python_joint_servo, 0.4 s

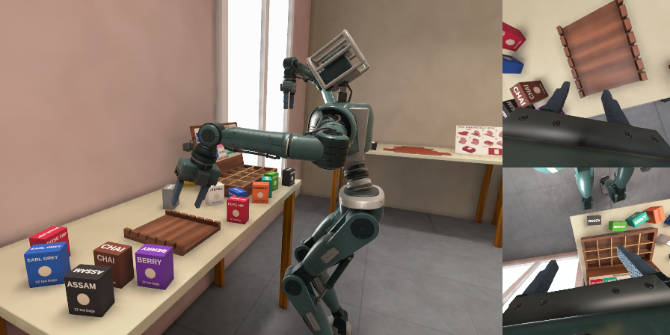R joints 155 46 -110 111 -39 102 -118, 298 -187 400, 0 0 -100, 0 100 0, 110. L joints 115 101 -109 92 -95 73 -48, 386 614 135, 37 6 -93, -59 -76 -29, 60. Torso joints 348. Base. Camera -45 1246 405, 34 -91 -22, -93 -36 2
right.servo_j([2.710, 0.799, -1.923, 1.930, -0.684, 1.786, -2.055])
right.gripper.move(0.110)
left.servo_j([1.999, 1.763, -1.896, 1.604, -1.654, 1.279, -0.845])
left.gripper.move(0.060)
torso.move(0.348)
base.move(0.000, 0.000, 0.000)

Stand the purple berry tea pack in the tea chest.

left.servo_j([1.988, 1.751, -1.885, 1.380, -1.574, 1.217, -0.771])
